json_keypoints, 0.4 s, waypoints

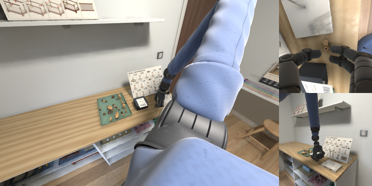R 314 -706 52, 19 -7 -98, -69 70 -18, 20, tips 0 -22 158, 15 21 160, -15 21 160. Base. Head -56 40. Camera 99 -79 724, 43 -63 -64, -83 -56 0
{"arm": {"points": [291.7, -697.2, 169.9, 328.1, -720.2, 56.0, 299.9, -692.0, 48.6], "thumb": [0.0, -22.3, 158.4], "index": [15.2, 20.6, 160.3], "middle": [-15.2, 20.7, 159.8]}, "base": [0.0, 0.0, 0.000], "head": [-0.981, 0.695]}

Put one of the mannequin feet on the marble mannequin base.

{"arm": {"points": [310.6, -719.1, 154.2, 336.9, -720.0, 35.3, 322.0, -682.1, 38.8], "thumb": [0.0, -21.9, 158.5], "index": [15.2, 20.0, 160.1], "middle": [-15.2, 20.1, 159.7]}, "base": [-0.1, 0.1, -0.001], "head": [-0.978, 0.695]}
